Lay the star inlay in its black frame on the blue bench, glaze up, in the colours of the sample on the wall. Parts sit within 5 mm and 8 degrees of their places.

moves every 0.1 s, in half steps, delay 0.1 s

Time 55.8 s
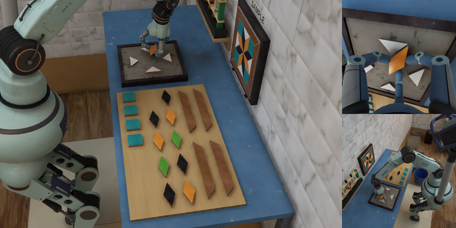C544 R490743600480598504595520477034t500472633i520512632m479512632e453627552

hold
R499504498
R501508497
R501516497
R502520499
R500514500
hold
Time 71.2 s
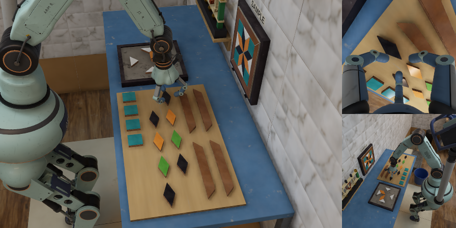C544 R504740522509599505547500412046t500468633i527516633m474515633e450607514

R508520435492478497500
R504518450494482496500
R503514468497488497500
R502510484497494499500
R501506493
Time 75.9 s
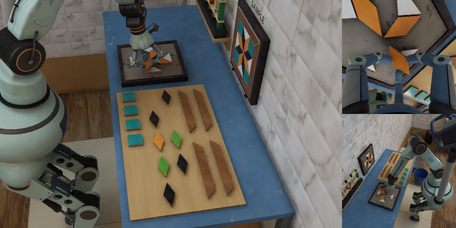C544 R484741576521598495532489406035t500475632i523513632m479512632e439608542

R499506507
hold
R500500500i493497496
hold
hold
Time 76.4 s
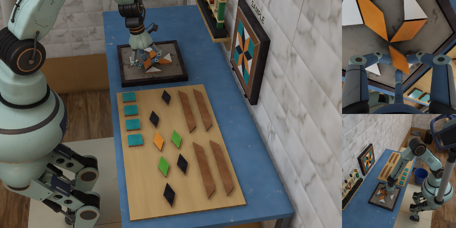C544 R483743578521598496532489406035t500475632i523513632m479512632e440609544

Ri494498497
hold
hold
R501502502503506512500i493497497
R502506504505512520500
R501514502505508515500
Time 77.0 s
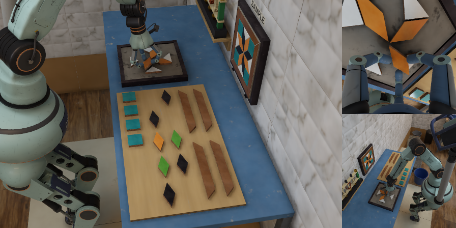C544 R483743578515599497529492405035t500475632i523513632m479512632e440609544

R500518500
R498512501i494497497
R500504500
hold
hold
R500500500i495498498m503501499
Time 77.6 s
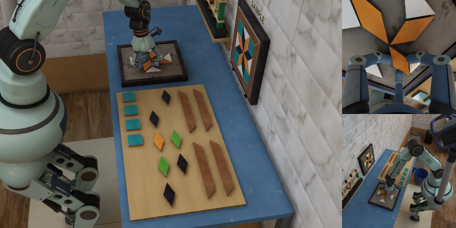C544 R483746579511599498527495404035t500475632i523513632m479512632e443612544

Rt500501500i498499500m501500500
Rt500499500i501501500m499501500
Rt500496500i503502500m497502500
Rt500494500i504502500m495502500
Rm495503500
hold
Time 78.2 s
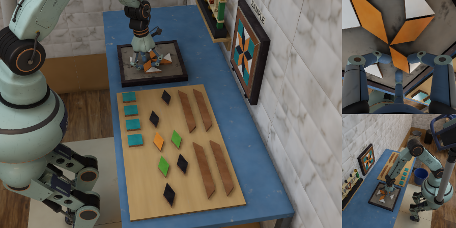C544 R483746579511599498527495404041t500471632i525514633m476514633e443612544

hold
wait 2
R500498500
R500490500
R501482497
R502476484498494501500
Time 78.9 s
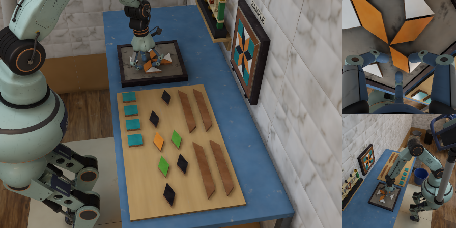C544 R483745579511599498527495404046t500469632i527515633m473516633e443611544

R505476467499486503500
R508484446499478503500
R510494430497472503500
R512498420497466503500
R513500413497464503500
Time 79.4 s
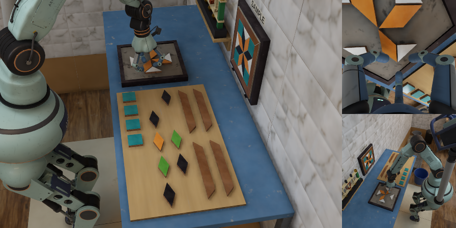C544 R484740568509600498542494409046t500469632i527515633m473516633e441606537

R513500413497464503500
R512500415498464505500
R513500413498464505500
R514500415497464503500
R514500415497464503500
